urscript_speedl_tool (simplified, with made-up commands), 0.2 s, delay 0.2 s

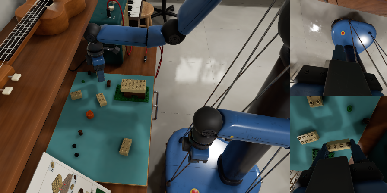R -204 730 768, -1 100 0, -34 0 94, 62. L 167 703 333, 0 100 0, 7 0 100, 0. Base. Camera 1510, 1 76 65, 100 -1 0

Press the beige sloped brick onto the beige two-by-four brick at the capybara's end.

right: speedl(in_tool([-0.207, -0.123, -0.061, 0.00, 0.00, 0.48]), a=5)
right: rq_move(114)
left: speedl(in_tool([0.000, 0.000, 0.000, 0.00, 0.00, 0.00]), a=5)
left: rq_move(254)
set_base([0.000, 0.000, 0.00])
